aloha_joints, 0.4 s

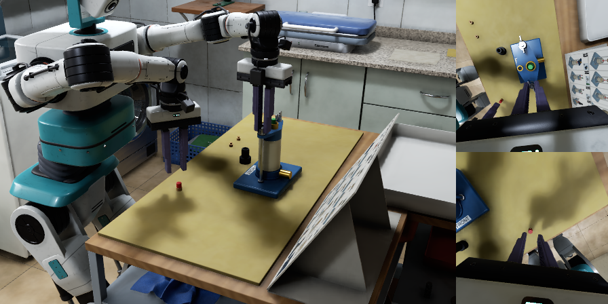R joints 115 26 -109 120 -74 73 135, 347 -75 79, 0 0 -100, -74 -67 0, 30. L joints 105 0 -87 49 -81 102 -51, 554 10 189, 0 0 -100, 98 -20 0, 15. Torso joints 321. Base. Camera 910 -1219 713, -31 85 -42, 94 35 1
[1.825, 0.003, -1.523, 0.855, -1.413, 1.772, -0.897, 0.12, 2.006, 0.461, -1.907, 2.087, -1.287, 1.273, 2.351, 0.23, 0.321, 0.000, 0.000, 0.000]

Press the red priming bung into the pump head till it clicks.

[1.824, 0.004, -1.522, 0.857, -1.414, 1.772, -0.918, 0.00, 1.986, 0.455, -1.922, 2.079, -1.310, 1.259, 2.349, 0.23, 0.321, 0.000, 0.000, 0.000]
